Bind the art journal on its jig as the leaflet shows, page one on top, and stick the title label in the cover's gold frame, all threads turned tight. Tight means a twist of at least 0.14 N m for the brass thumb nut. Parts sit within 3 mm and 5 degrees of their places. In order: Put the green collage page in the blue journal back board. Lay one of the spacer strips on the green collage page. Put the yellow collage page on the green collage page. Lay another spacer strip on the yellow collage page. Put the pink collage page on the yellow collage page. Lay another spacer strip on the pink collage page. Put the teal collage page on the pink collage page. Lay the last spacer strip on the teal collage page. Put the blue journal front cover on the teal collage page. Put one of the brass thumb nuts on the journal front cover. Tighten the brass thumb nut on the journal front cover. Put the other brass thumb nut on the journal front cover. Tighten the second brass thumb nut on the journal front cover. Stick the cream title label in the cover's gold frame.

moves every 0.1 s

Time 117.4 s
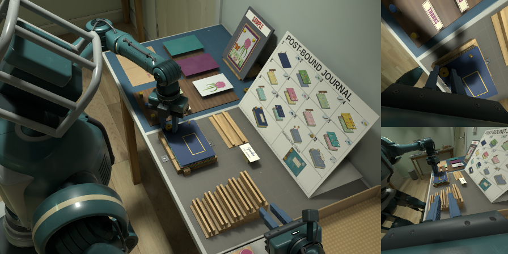C545 R547708391464531588592496539018e503727321 L485741485500600499592500462027e431690537

L500500500501443500500
L500500500500444499500
L500500500500444499500
L500500500500444500500e500500500
L500500500500444500500
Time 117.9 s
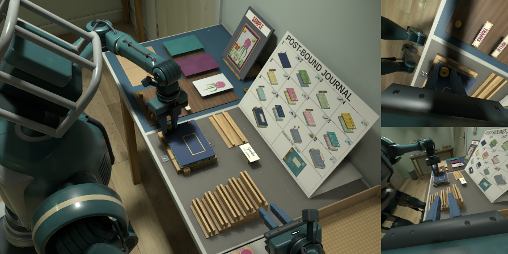C545 R547708391464531588592496539018e503727321 L485741485500600500573500568027e431691537

L500500500501443500500
L500500500501443500500
L500499500500444500500e500499500
L500500500500443499500
L500500500500444499500
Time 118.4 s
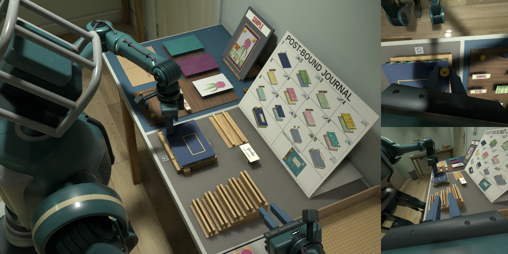C545 R547708391464531588592496539018e503727321 L485741485500600500478500598027e431691537

L500500500500444500500
L500500500500443500500e499499501
L500500500500443500500
L500500500501443500500
L500500500501444500500
